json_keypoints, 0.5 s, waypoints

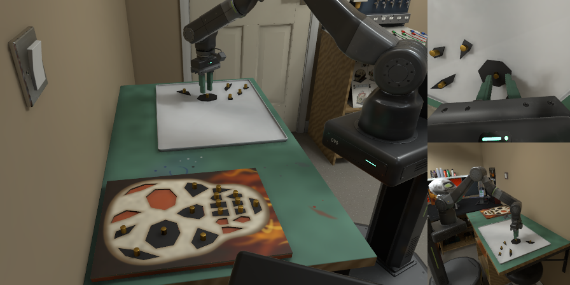R 315 -596 46, 0 1 -100, 96 30 0, 26. Base. Camera 911 547 571, -41 -75 -51, -88 48 0
{"arm": {"points": [315.4, -597.1, 165.8, 293.3, -603.3, 45.8, 337.6, -589.6, 45.9]}, "base": [0.0, 0.0, 0.000]}

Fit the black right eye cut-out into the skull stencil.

{"arm": {"points": [311.3, -602.0, 164.9, 288.9, -608.7, 45.0, 333.2, -595.0, 44.9]}, "base": [-0.1, -0.1, 0.000]}
